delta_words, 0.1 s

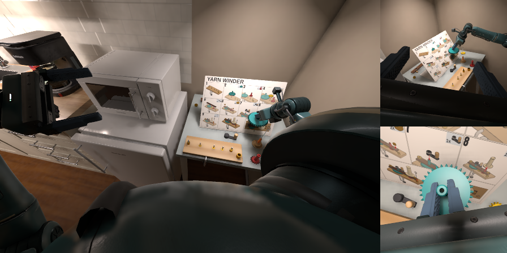R 354 448 470, -6 79 61, 96 -13 26, 14. L -223 162 238, 89 7 44, 39 38 -84, 110. Base. Head -28 49. Camera 1422, 0 75 66, 100 0 0

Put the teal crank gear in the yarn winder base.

R left 11 up 2 away 2 ccw 3 close 14 L right 0 B500500500
